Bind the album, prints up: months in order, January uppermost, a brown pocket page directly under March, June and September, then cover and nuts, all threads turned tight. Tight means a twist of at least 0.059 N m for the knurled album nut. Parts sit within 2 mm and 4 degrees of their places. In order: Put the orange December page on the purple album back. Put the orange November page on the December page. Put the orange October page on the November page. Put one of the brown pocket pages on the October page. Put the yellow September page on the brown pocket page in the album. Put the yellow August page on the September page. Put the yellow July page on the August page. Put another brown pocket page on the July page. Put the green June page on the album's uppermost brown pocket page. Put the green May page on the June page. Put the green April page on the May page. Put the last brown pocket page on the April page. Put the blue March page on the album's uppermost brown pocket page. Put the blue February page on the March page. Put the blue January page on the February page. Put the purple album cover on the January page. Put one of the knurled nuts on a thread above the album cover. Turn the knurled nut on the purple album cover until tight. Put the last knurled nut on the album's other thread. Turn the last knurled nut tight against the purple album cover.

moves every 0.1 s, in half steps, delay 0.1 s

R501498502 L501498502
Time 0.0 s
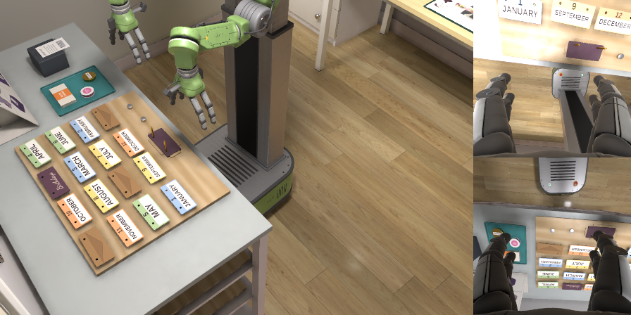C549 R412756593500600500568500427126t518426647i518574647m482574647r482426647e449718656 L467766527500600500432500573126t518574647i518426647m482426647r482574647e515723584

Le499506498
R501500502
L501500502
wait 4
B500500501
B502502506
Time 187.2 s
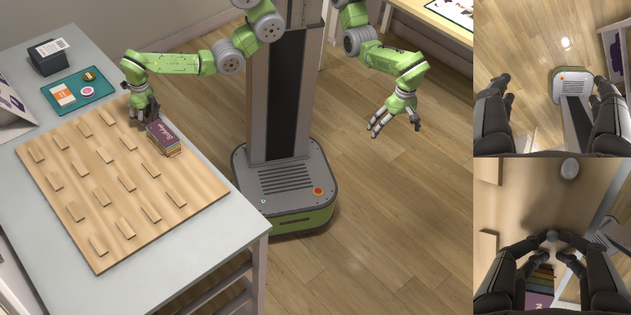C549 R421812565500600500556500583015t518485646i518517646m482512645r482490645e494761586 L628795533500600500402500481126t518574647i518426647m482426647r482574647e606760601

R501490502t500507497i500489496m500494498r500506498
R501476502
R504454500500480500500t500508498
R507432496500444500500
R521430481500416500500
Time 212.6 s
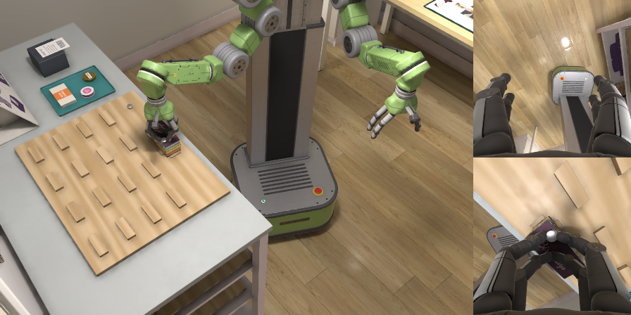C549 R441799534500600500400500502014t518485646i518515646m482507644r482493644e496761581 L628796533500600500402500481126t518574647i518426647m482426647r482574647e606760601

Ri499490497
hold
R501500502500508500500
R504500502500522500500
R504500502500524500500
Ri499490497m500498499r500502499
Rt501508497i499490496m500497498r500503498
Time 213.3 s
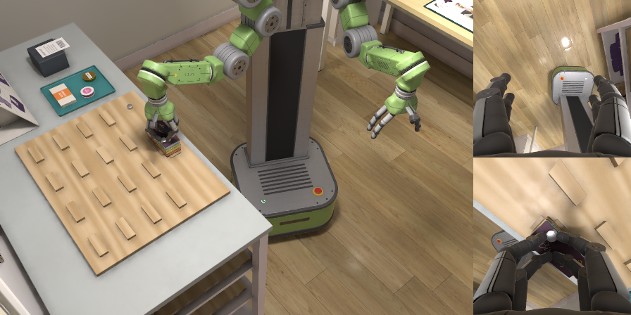C549 R441799534500600500401500514014t518485646i518514646m482507644r482493644e496762581 L628796533500600500402500481126t518574647i518426647m482426647r482574647e606760601

Rt501510496i499487495m500495497r500506497
Rt501512496i499485494m500492497r500508497
Rt501513495i499483493m500491496r500510496
Rt501515494i499481491m500489494r500511494
Rt500516493i499479490m500487493r500513493
Ri499479490
Ri499480491
Rt501511496i498487495m500494497r500506497
R501500502500510500500t501506498i498494498m500500501r500499500
R504500500500524500500t501505498i498495499m500501501r500498501
R504502500500524500500i498495499
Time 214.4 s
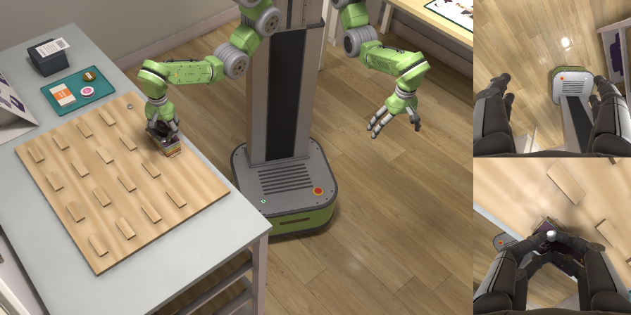C549 R441798534500600500401500517012t518485647i518513645m482506643r482494643e496762581 L628796533500600500402500481126t518574647i518426647m482426647r482574647e606760601

Ri498494498
Ri498494498
Ri498494498
Ri498494498
Ri498494499
Ri498494499
Ri498494499
Ri498494498
Ri498494498
Ri498494498
R500500500i498494498
Rt500506498i498494498
Ri498495498
R501500502i498494498
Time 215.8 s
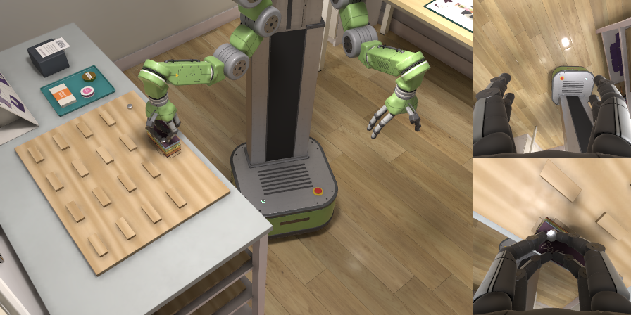C549 R442798534500600500404500527013t518485646i518514645m482507644r482492644e496762581 L628795533500600500402500481126t518574647i518426647m482426647r482574647e606760601

Rt500503499i499497499
R501502502t500501500i500499500
Rt500499500i500501500m500501500r500499500
Rt500498500i500501500m500502500r500498500
Rt500498500i500502500m500503500r500497500
Rt500497500i500503500m500503500r500496500
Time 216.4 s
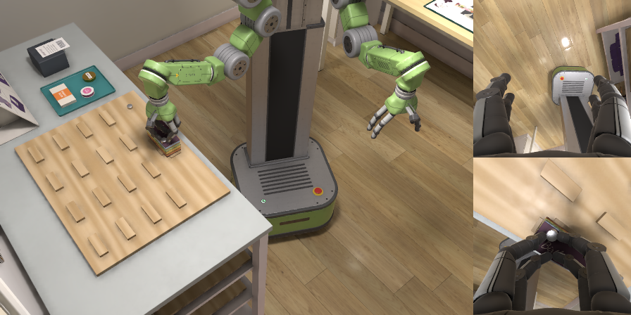C549 R442798534500600500404500527016t518484647i518515645m482508644r482492644e497762581 L628795533500600500402500481126t518574647i518426647m482426647r482574647e606760601

Rt500493500i500509501m500511501r500489501
Ri500509501m500512502r500489502
Ri500506501m500511502r500490502
Ri500502501
Rm500504501r500497501
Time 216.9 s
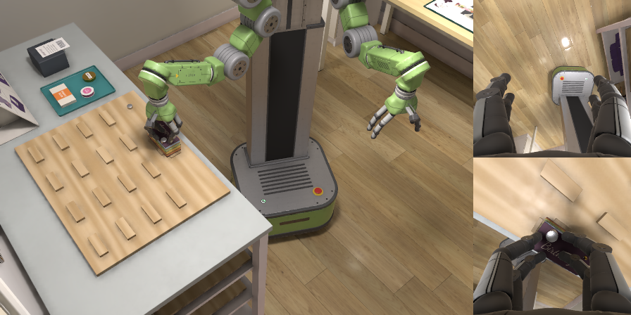C549 R442799534500600500404500527032t518477647i518524646m482520646r482480646e497762581 L628795533500600500402500481126t518574647i518426647m482426647r482574647e606760601

Ri500499500
hold
Rr500499500
R498494504500496500500
R491482512500486500500
R478478526500466500500
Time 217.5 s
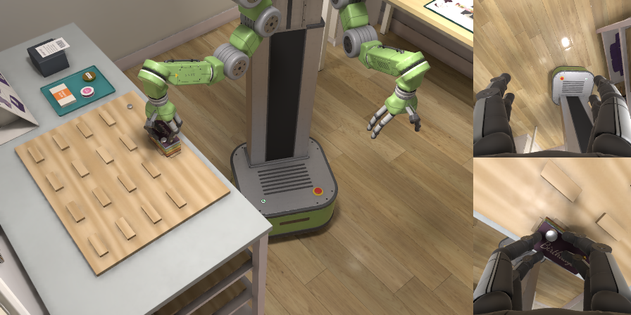C549 R441797534500600500403500523032t518476647i518524647m482523647r482477647e496761581 L628796533500600500402500481126t518574647i518426647m482426647r482574647e606760601

R463488544500436500500
R452500557500414500500
R446502563500406500500
R446502563501404502500
R448504562501404502500
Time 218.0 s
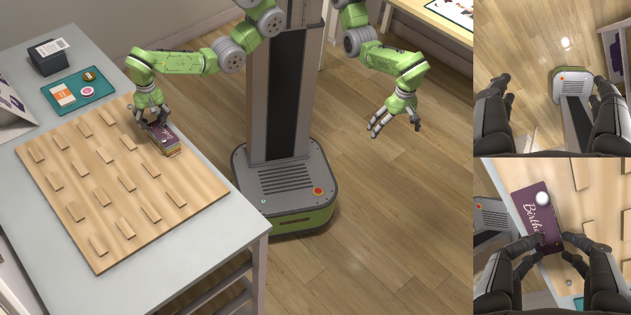C549 R428796549501600500414500449032t518476647i518524647m482523647r482477647e493755583 L628795533500600500402500481126t518574647i518426647m482426647r482574647e606760601

R448504562501404502500
R447502560501404502500
R447502560500404500500e473470506 Le500502500
R448502562500404500500
R448502562501404502500e467490507
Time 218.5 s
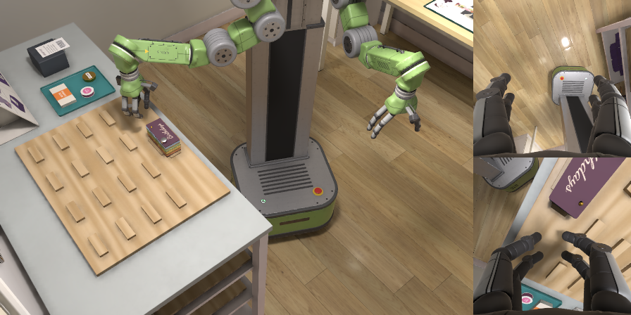C549 R415797564501600500478500402032t518476647i518524647m482523647r482477647e488750584 L628795533500600500402500481126t518574647i518426647m482426647r482574647e606760601

R448504562501404502500e464496509
R449508559501404502500
R453520555501404502500
R463534544501416502500
R482540524501448502500
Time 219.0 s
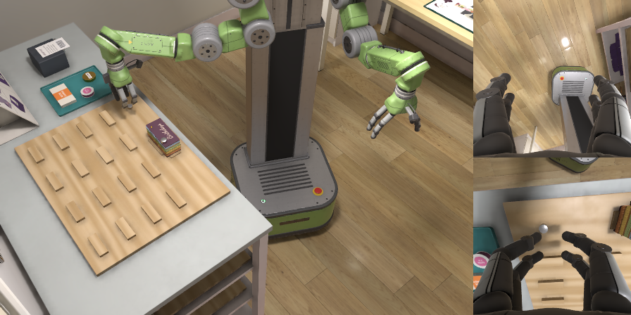C549 R401801580501600500563500422032t518476647i518524647m482523647r482477647e478747587 L628795533500600500402500481126t518574647i518426647m482426647r482574647e606761601

R496536509501476502500
R501518502
hold
R503498501498500501500
hold
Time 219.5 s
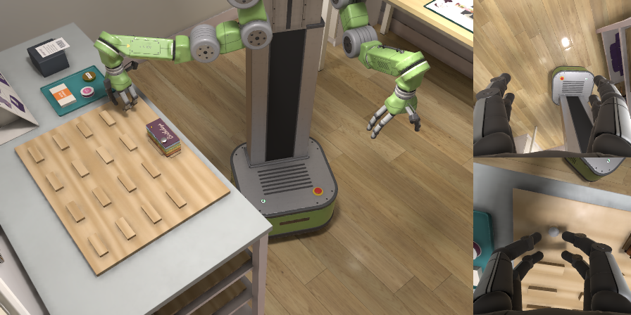C549 R400807582500600500575500434032t518476647i518524647m482523647r482477647e476749587 L628795533500600500402500481126t518574647i518426647m482426647r482574647e606761601

R501500502500500500500
hold
hold
hold
R504508500
R506520499
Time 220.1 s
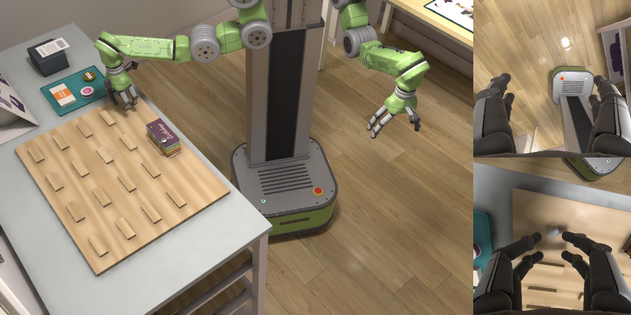C549 R399807582500600500575500434032t518476647i518524647m482523647r482477647e476749587 L628795533500600500402500481126t518574647i518426647m482426647r482574647e606761601

R505520497
R502516499
R501510502
R501506502
hold
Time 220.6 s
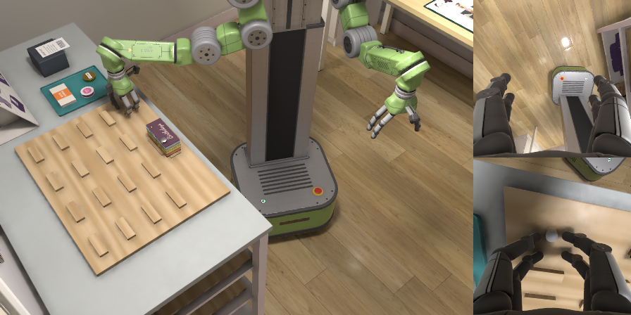C549 R400812581500600500575500434032t518476647i518524647m482523647r482477647e477751587 L628795533500600500402500481126t518574647i518426647m482426647r482574647e606761601

hold
hold
Rt500506500i500494500m500495500r500506500
Rt500511500i500490500m500490500r500510500
Rt500504499i500495499m500494499r500505499
Rt500501500i500498500m500499500r500501500
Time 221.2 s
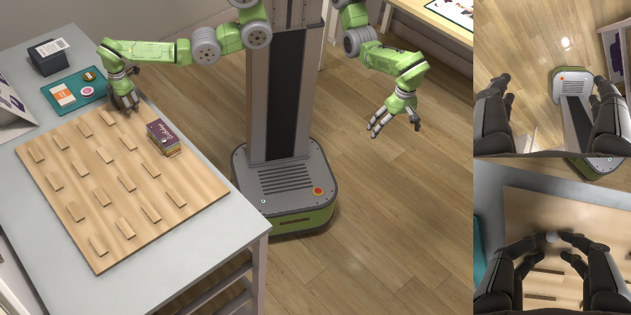C549 R400812581500600500575500434022t518481647i518519647m482520647r482481647e477751587 L628795533500600500402500481126t518574647i518426647m482426647r482574647e606761601

Rt500501500m500496500r500503500
Rt500505499i500495499m500496499r500505499
Rt500508498i500490497m500490497r500510497
Rt500508497i500487496m500490496r500511496
R501490502r500508497
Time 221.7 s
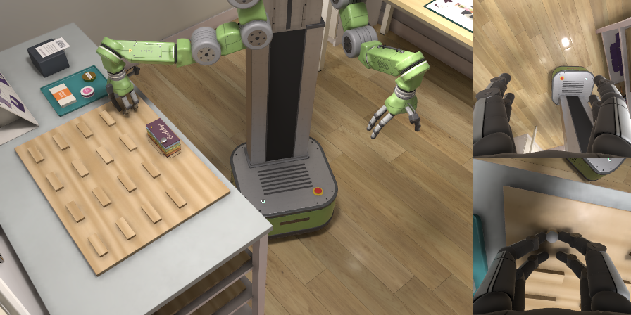C549 R400812581500600500575500434016t518485646i518516647m482513645r482488645e477751587 L628795533500600500402500481126t518574647i518426647m482426647r482574647e606761601

R501476502t500509497i500487496m500495498r500505498
R503460501500476500500i500488496
R503450501500436500500
R507448496500410500500
R516452491500404500500e508488498
